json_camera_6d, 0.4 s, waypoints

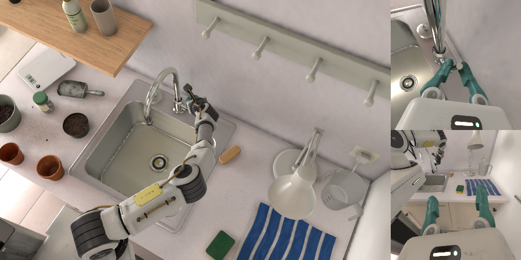R -127 634 856, 42 -79 45, 89 25 -38, 72. L -12 -117 1401, -26 -35 90, 93 -34 15, 11. Camera 2261, -2 -43 -90
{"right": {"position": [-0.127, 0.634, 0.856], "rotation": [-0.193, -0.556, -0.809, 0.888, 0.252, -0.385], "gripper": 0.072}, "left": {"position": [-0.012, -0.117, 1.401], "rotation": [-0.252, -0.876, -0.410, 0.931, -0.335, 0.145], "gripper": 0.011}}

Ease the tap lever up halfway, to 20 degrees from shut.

{"right": {"position": [-0.127, 0.633, 0.857], "rotation": [-0.193, -0.555, -0.809, 0.888, 0.252, -0.385], "gripper": 0.072}, "left": {"position": [-0.014, -0.112, 1.399], "rotation": [-0.274, -0.852, -0.445, 0.929, -0.354, 0.105], "gripper": 0.000}}
